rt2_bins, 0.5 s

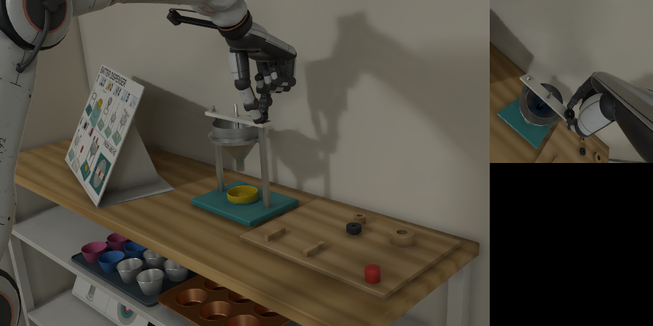R 630 442 230, 1 1 -100, 85 52 1, 9, tips 9 44 176, 24 87 178, 9 63 99, -14 59 89, -30 57 80. Camera 171 -675 539, 33 88 -33, 92 -38 -8

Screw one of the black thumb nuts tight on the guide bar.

0 128 127 128 128 128 128 220 127 121 129 127 134 129 128 128 128 128 128 128 128 128 128
